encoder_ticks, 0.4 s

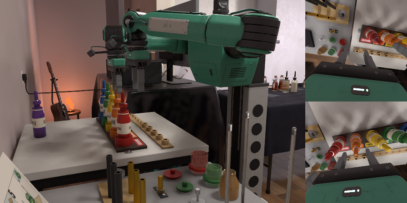R joints 92 -1 -87 73 -89 93 -107, 598 126 204, 0 0 -100, 0 -100 0, 60. L joints 94 56 -85 106 94 -97 51, 562 297 235, -1 0 -100, 0 -100 0, 50. Torso joints 619. Base. Camera 824 1175 368, -33 -92 -20, -94 34 -1
3096,2039,1054,2875,1039,3107,835,60,3115,2680,1083,3258,3122,939,2630,50,619,0,0,2048

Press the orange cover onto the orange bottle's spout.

3150,2055,1099,2973,1091,3157,925,60,3115,2680,1083,3258,3122,939,2629,50,619,0,0,2048
